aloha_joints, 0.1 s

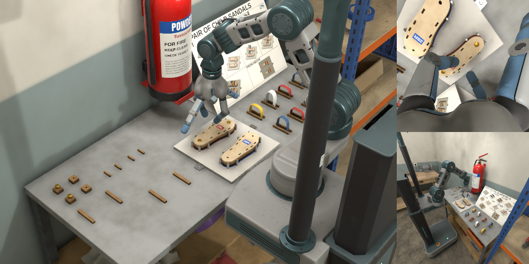R joints 87 -95 29 103 0 48 8, 459 -112 110, 0 0 -100, 100 0 0, 28, tips 0 -23 157, 124 0 138, 0 24 158, -124 0 138. Torso joints 592. Base. Camera -504 1022 1263, 52 -58 -63, -74 -67 0
[1.525, -1.660, 0.499, 1.805, -0.001, 0.836, 0.140, 0.18, 0.000, -0.023, 0.157, 0.124, 0.000, 0.138, 0.000, 0.024, 0.158, -0.124, 0.000, 0.138, 0.592, 0.000, 0.000, 0.000]

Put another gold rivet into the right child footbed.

[1.407, -1.663, 0.525, 1.746, -0.004, 0.866, 0.261, 0.17, 0.000, -0.023, 0.157, 0.124, 0.000, 0.139, 0.000, 0.024, 0.157, -0.124, 0.000, 0.139, 0.592, 0.000, 0.000, 0.000]
